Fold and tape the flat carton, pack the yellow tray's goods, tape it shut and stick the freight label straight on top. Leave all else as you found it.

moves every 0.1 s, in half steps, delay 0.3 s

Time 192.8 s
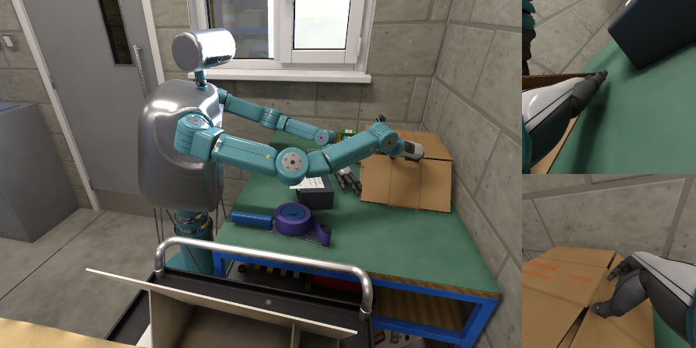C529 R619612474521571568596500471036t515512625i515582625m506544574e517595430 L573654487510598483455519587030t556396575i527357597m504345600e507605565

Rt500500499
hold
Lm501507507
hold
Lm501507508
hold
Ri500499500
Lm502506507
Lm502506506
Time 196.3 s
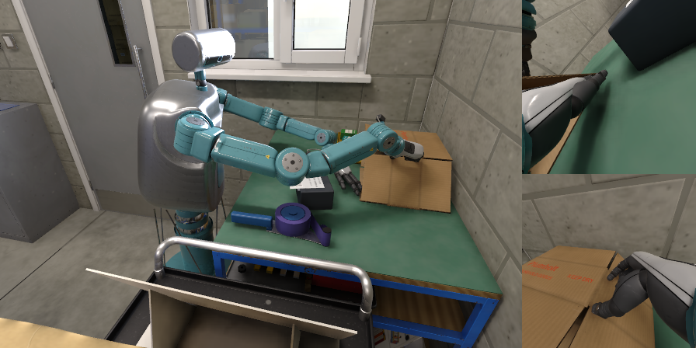C529 R619612474521570568596500471036t515511625i515582625m506544574e517595430 L573653487510598483455520587030t556396575i527357597m504347602e507605565

R479462428510500497500t499499500
R472466415513500498500t499499501 Lm502507507
R473474408512500496500
R471484405512500496500
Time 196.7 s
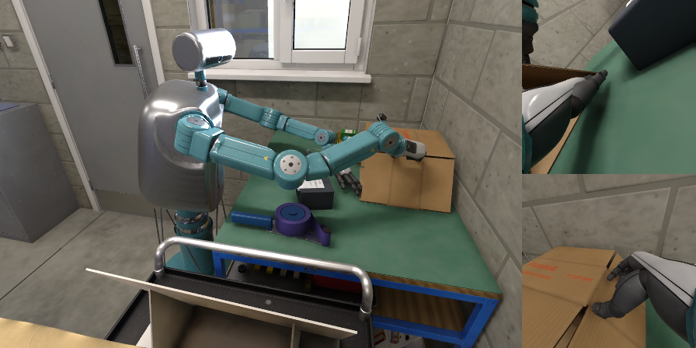C529 R617608467522569570596500471035t516512624i515581625m506544574e515595425 L573653487510598483455520587030t556396575i527357597m505346602e507605565

R471496403513500495500
R471506405514500497500 Lm501507507
R474518414511500499500
R478522426508500498500
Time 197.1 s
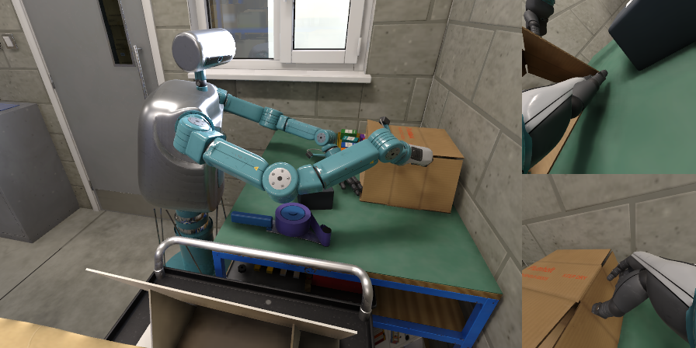C529 R611603448524562575596500470036t515511625i515581625m506544574e509597411 L573654487510598483455520587030t556396575i527357597m505347602e507605565

R484522443505500497500
R489518461504498498500
R494512480
R499504494 Lm502507508
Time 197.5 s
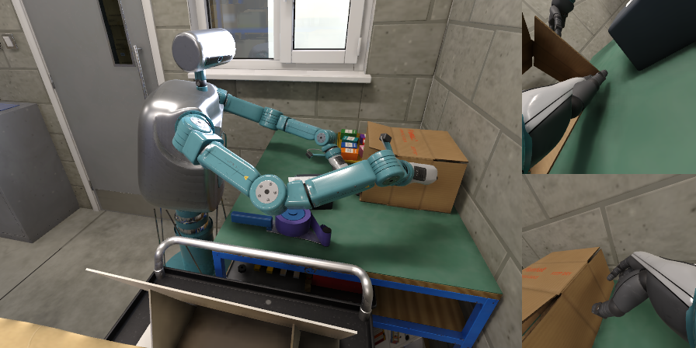C529 R606606431525555579595500470036t515511625i515581625m506544574e501600403 L573654487510598483455520587030t556396575i527357597m504347602e507605565

hold
hold
hold
Lm501507507
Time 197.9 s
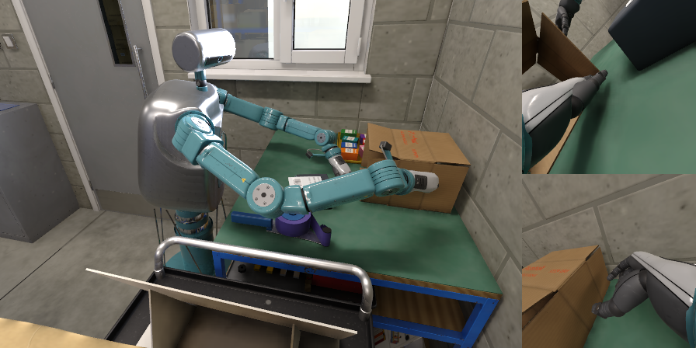C529 R604607427524554580596500471036t515511625i515581625m506544574e500602401 L573654487510598483455520587030t556396575i527357597m504346602e507605565

R503502501
hold
hold
hold
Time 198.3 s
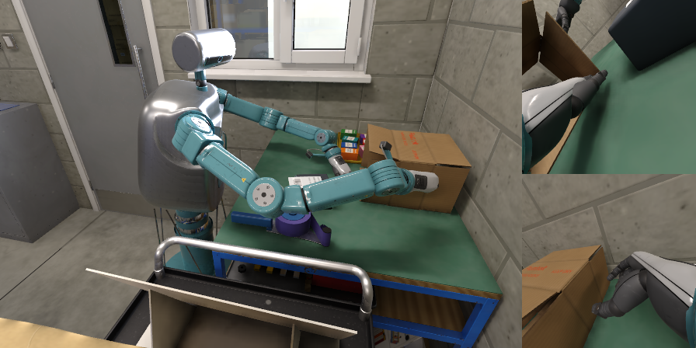C529 R604608427524555580596500471036t515511625i515581625m506544574e500602401 L573653487510598483455520587030t556396575i527357597m504347602e507605565

hold
hold
L498500501
L496490502
